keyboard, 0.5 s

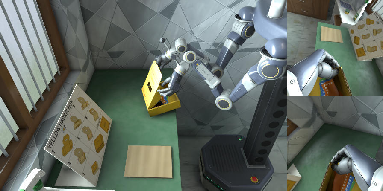R 6 747 1193, -62 62 -48, -31 38 87, 1, tips 13 37 124, 21 51 124, 4 55 126, -13 55 122, -28 50 109. L 46 747 990, -76 61 22, -4 -39 92, 1, tips 13 -37 124, 21 -50 125, 4 -55 126, -12 -56 122, -27 -50 109. Base. Camera 1730, -4 62 79, 100 6 0

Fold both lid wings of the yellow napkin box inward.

R> d30 f29 w7 k3 q3 j16 x1 thumb 3 0 0 middle 0 -1 -1 L> d30 f29 w6 k11 q3 j14 x1 index 0 -1 0 middle 1 1 -1 ring 0 -1 0
